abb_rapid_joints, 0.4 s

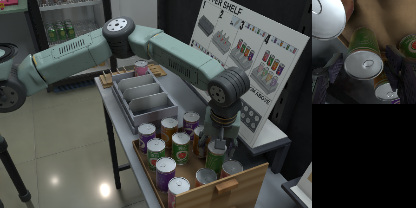R joints -2 107 98 75 81 94 53, 744 -316 87, 11 17 -98, -82 57 0, 66. Torso joints 618. Base. Camera 385 -776 655, 29 75 -59, 93 -37 -1
MoveAbsJ [-1.6,107.0,98.2,75.1,80.7,93.8,53.1], vmax, fine, tool0;
g_MoveTo 65.5;
Set_torso [618.1];
Set_base [0.0,0.0,0.0];

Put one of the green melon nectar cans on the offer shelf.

MoveAbsJ [-1.4,106.6,98.5,75.0,80.8,93.6,52.2], vmax, fine, tool0;
g_MoveTo 44.5;
Set_base [0.1,0.0,0.0];
